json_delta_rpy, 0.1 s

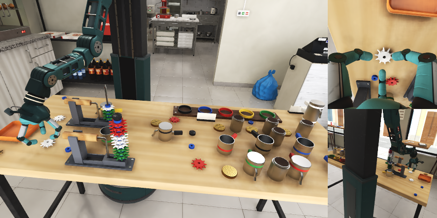R 570 -24 31, 0 0 -100, -98 19 0, 50, tips 0 -33 138, 29 17 138, -28 16 138. Base. Camera 967 594 521, -82 -27 -51, -33 94 3

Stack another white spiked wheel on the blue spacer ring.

{"arm": {"position": {"x": -0.3, "y": 0.5, "z": -6.0}}}
